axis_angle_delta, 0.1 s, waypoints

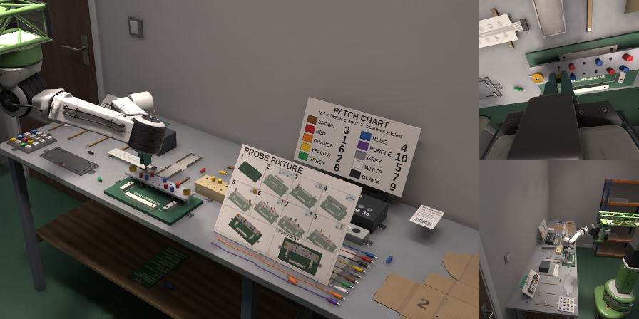R 717 -74 108, 0 0 -100, 1 -100 0, 11. Base. Camera -480 -1333 1079, 71 50 -49, 59 -81 3

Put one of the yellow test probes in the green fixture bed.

position: 0.0 0.0 -2.9; rotation: -0.51 0.03 -0.86 0.5; gripper: 0.0
base: 0.0 0.0 0.0
